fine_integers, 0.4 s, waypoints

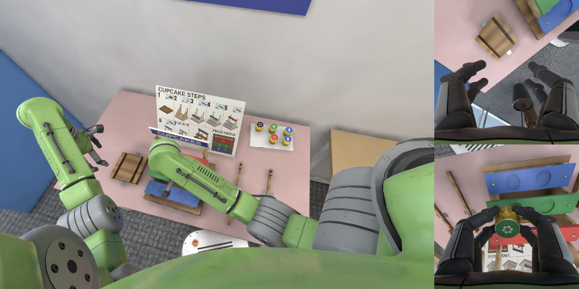R 338 69 209, 8 -6 -100, 51 86 -1, 19, tips 18 -18 147, 18 17 146, -18 18 146, -18 -18 146. L 461 374 265, 0 0 -100, -93 -37 0, 71, tips 18 44 146, 18 -43 146, -18 -44 147, -18 44 146. Base. Camera 96 -10 896, 47 -8 -88, -17 -98 0
33815,6926,20897,8059,29428,-570,1895,1838,-1782,14667,1842,1713,14621,-1842,1762,14646,-1842,-1812,14626,46118,37411,26475,-26038,17575,39,7140,1820,4402,14621,1842,-4337,14650,-1842,-4361,14669,-1842,4361,14620,0,0,0

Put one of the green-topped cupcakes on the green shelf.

37806,14726,17825,7076,29724,-254,1856,1838,-1815,14655,1842,1679,14606,-1842,1715,14607,-1842,-1762,14586,46125,37459,26448,-26056,17588,38,7209,1821,4425,14622,1842,-4407,14651,-1842,-4393,14670,-1842,4392,14621,7,17,2
